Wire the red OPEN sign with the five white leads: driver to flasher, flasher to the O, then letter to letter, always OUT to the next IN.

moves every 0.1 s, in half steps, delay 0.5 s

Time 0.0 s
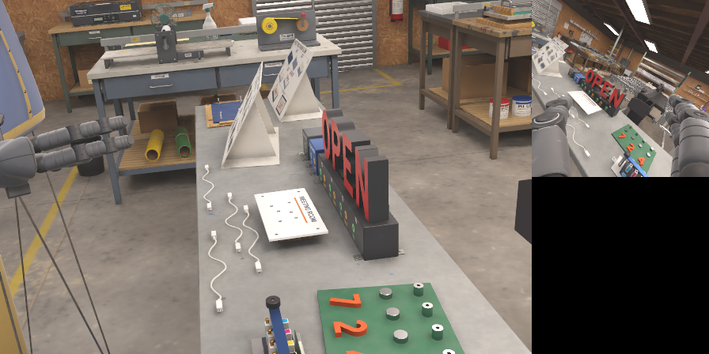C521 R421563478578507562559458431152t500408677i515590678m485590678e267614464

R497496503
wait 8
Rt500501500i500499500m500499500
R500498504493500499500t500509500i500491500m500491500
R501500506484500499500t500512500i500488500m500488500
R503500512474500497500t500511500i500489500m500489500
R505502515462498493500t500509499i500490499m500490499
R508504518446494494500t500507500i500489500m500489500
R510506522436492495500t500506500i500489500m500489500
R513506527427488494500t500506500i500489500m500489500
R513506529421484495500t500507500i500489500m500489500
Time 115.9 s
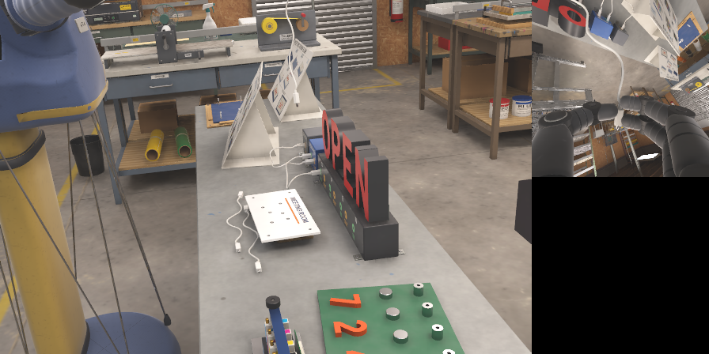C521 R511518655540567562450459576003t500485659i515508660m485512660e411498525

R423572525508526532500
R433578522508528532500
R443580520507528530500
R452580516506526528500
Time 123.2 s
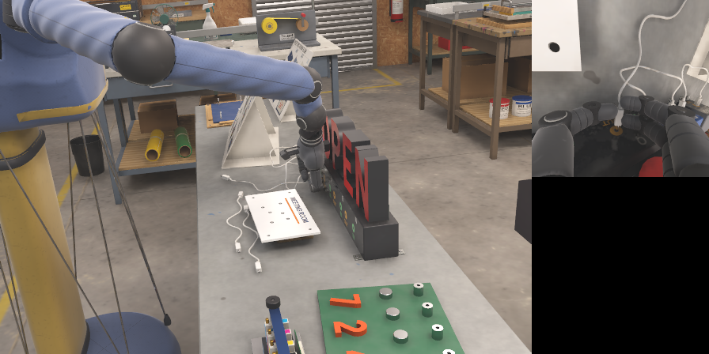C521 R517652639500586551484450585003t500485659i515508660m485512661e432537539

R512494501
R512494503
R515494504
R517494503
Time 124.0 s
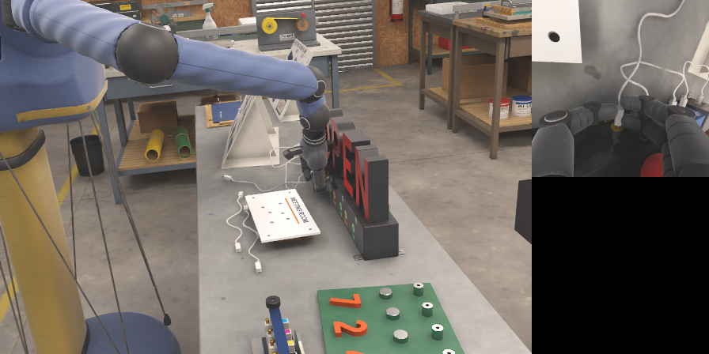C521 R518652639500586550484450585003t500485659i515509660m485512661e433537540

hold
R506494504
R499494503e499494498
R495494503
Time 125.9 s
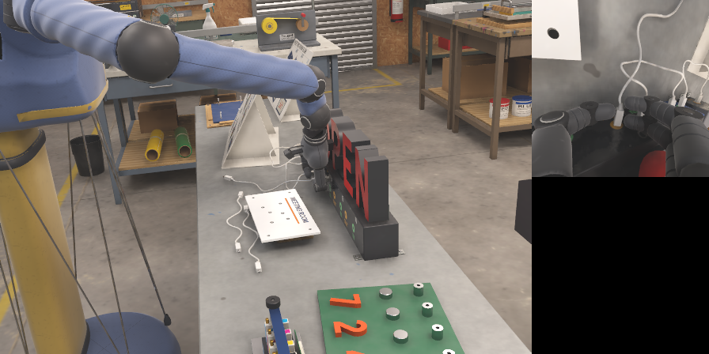C521 R519652639500586550484450585017t500479659i515518659m485519660e433536540

R496496500
R496492500
R490486498497500499500
R483480492494502496500
R473472488491502491500
R459464488486502484500
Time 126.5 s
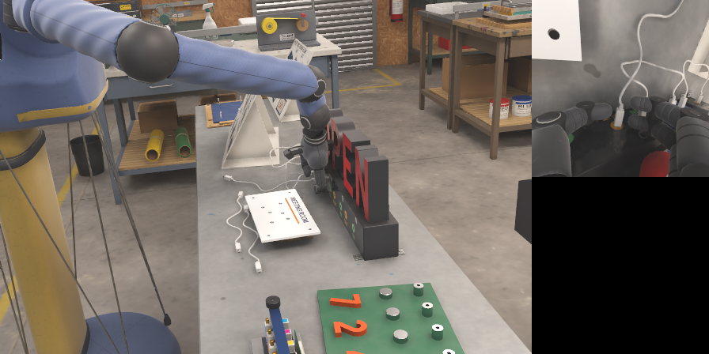C521 R519652639500586550484450585024t500476659i515523660m485523660e433536540

R447460489481498478500
R437460496477492473500
R431466508470480470500
R427472523466468465500e486480489
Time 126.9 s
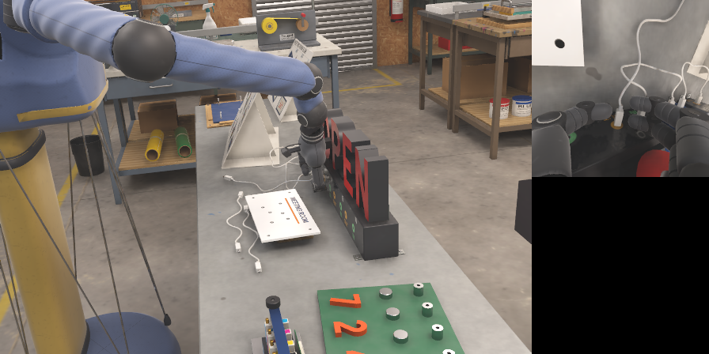C521 R517650638501587548484452586024t500476659i515522660m485523660e431535538

R426480536462458465500
R426488550458446467500
R428496560456438472500
R430500563456434476500
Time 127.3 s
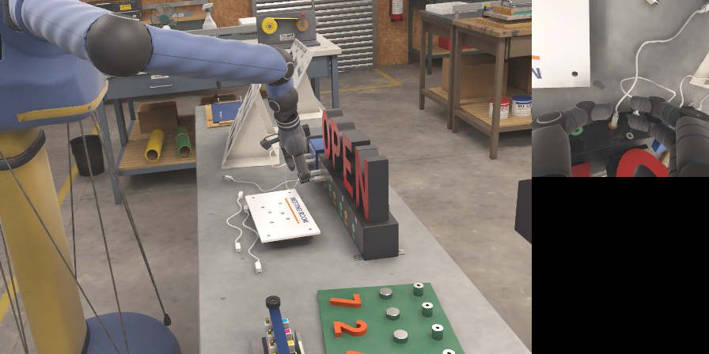C521 R506642635515592537476468591024t500476659i515522660m485523660e421530530

R431502565456430485500e582500568
R434506566458430495500e592494579
R437510564463430506500e584494582
R436516561467430515500
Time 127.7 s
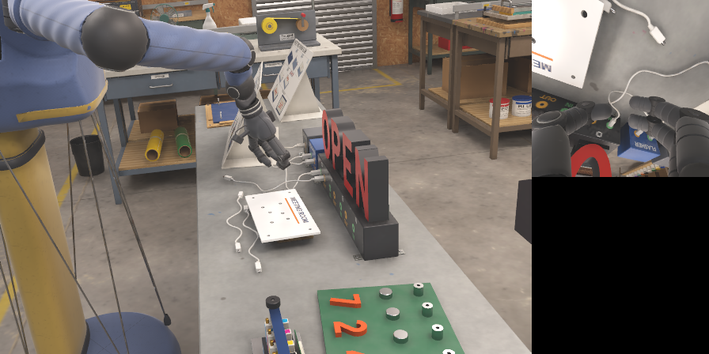C521 R491638642532593518443504582024t500476659i515522660m485523660e422527531

R437516560473430523500
R441520558480430529500
R446520554487432533500e535504543
R448518550492436530500e529504539
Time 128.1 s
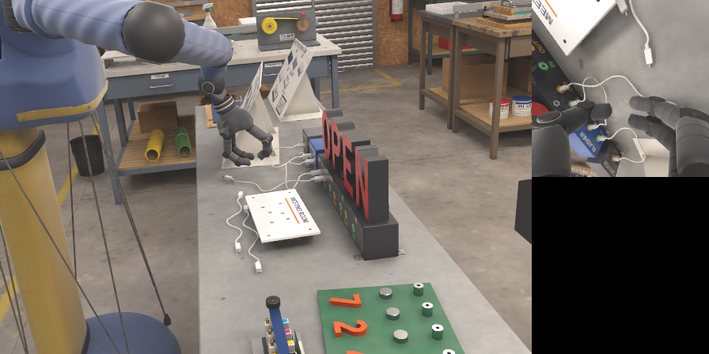C521 R474639656537592507411534530024t500476659i515522660m485523660e444527550

R457514544497444526500e521508532
R464512537499454522500e515510522
R473508528501466517500
R481506520501478513500
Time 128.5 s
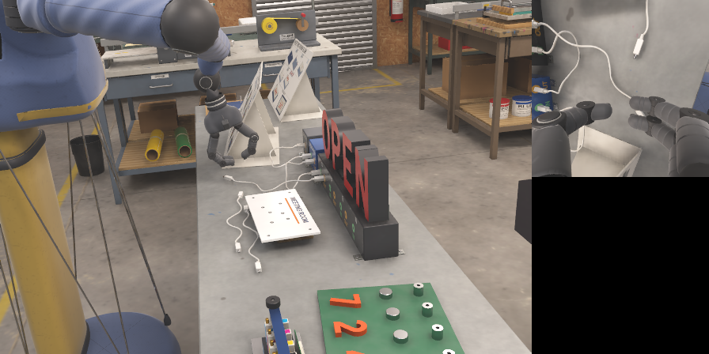C521 R462643667522598505405522480024t500476659i515522660m485523660e454528561

R490502511501490506500
R494500505501496502500
R496498502
hold
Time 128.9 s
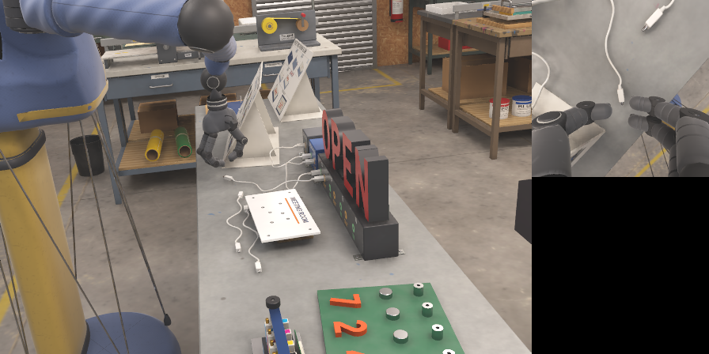C521 R451647677499600506422503438024t500476659i515522660m485523660e461530571

hold
R502504499
R505512496500498500500
R510522489500496500500
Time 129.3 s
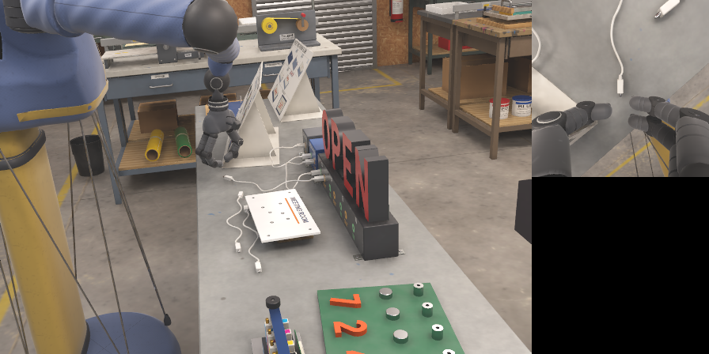C521 R450648679494600506427500432024t500476659i515522660m485523660e461530573

R514530483500496500500
R518536481500494500500
R515536484
R508530490502498499500
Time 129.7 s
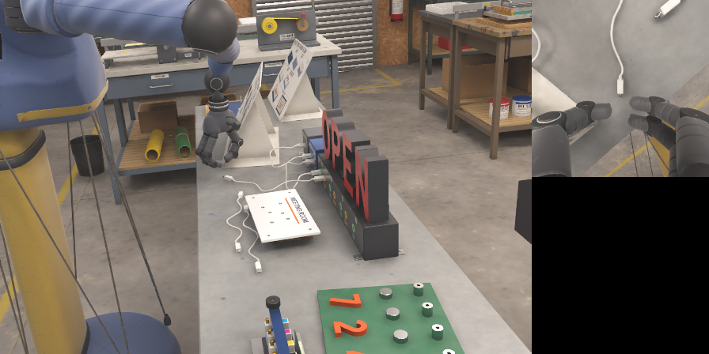C521 R450649679494600506427500432024t500476659i515522660m485523660e461531572

R504520494502498499500
R500512500
R497506503
hold
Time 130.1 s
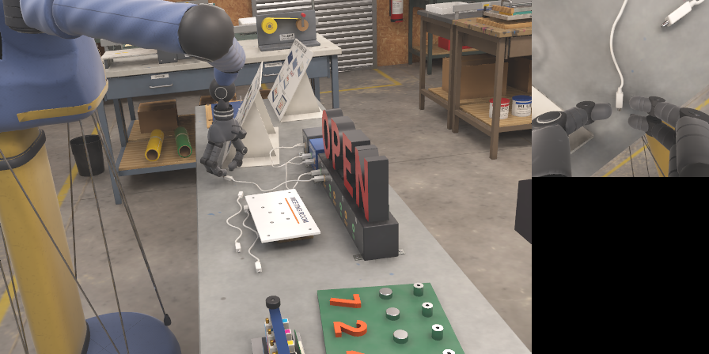C521 R453656675493600506430500429024t500476659i515522660m485523660e459534569

Rt500499500i500501502
hold
hold
Rt500504501i500497502m500495500
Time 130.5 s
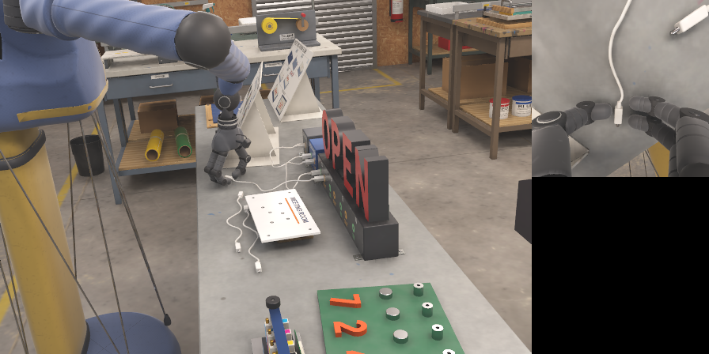C521 R455661673493600507431500428024t500476659i515522659m485523660e457537568

R496500502
Rm500495500
R499500503t500504500i500496501m500495500
Ri500496501m500495500
Rt500503500i500496501m500495500
Rt500503500i500496501m500495500
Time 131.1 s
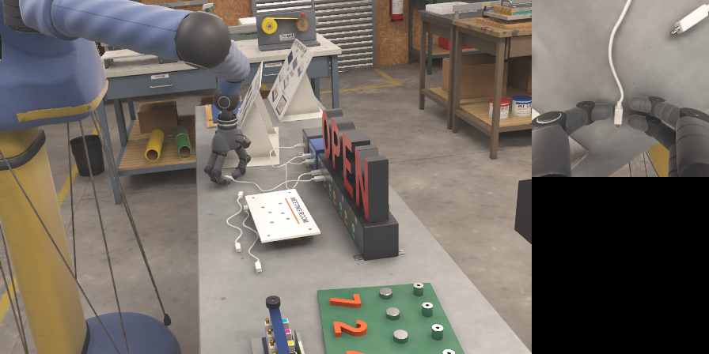C521 R455661673494600506431500428019t500479659i515520659m485520660e457537568

Rt500499500i500496501m500499500
Ri500496501m500501500
Ri500496501
R497498503i500496501
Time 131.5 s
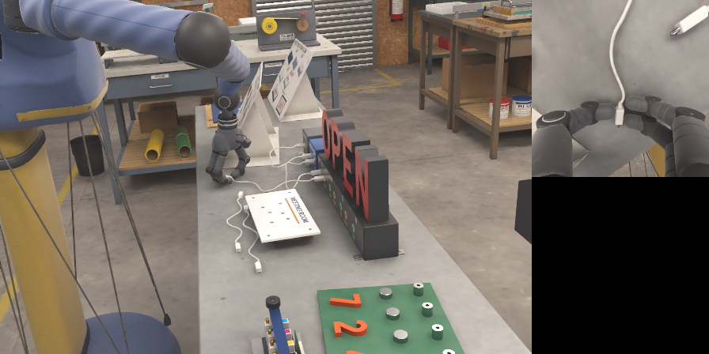C521 R455661673494600507431500428010t500482659i515516659m485515660e457537568

Ri500496501
R497500503i500496501
Ri500495501
hold
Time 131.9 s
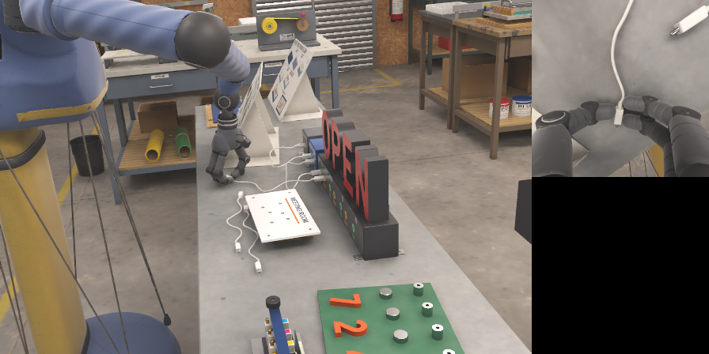C521 R455661673494600507431500428009t500482659i515512659m485514660e457537568

Ri500495500
Rt500504499i500498499m500497499
Rt500510496i500495497m500493497
R497500503t500515492i500491494m500489494
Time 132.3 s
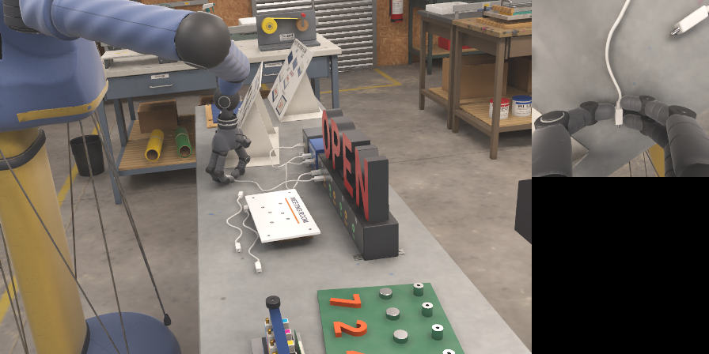C521 R455661673494600507431500428008t500481659i515508660m485515660e457537568

Rt500515491i500489493m500488493
hold
R496498502m500488494
hold
